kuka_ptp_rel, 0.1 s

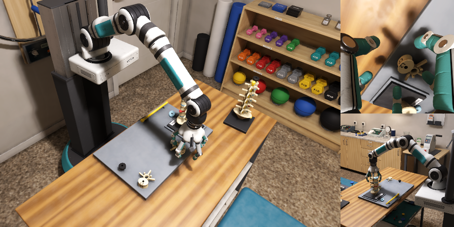R joints 12 51 72 1 60 -166, 697 -136 94, -4 2 -100, -89 45 5, 95, tips 0 -56 146, 53 -17 146, 33 45 147, -33 45 146, -53 -17 146. Torso joints 675. Base. Camera 943 -790 921, -35 65 -68, 84 54 8

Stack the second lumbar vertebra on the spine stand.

GRIP(95.6)
